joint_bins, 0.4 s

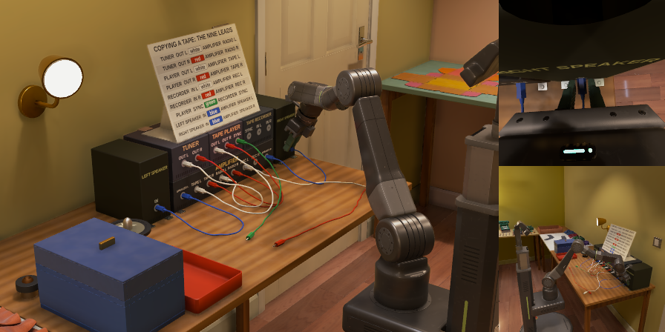R joints 28 43 55 16 58 -34, 672 -341 853, 47 1 -88, 1 -100 0, 21. Torso joints 242. Base. Camera -775 1728 1738, 58 -74 -35, -79 -61 -1

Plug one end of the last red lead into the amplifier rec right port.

128 107 150 133 131 117 49 128 128 128 128
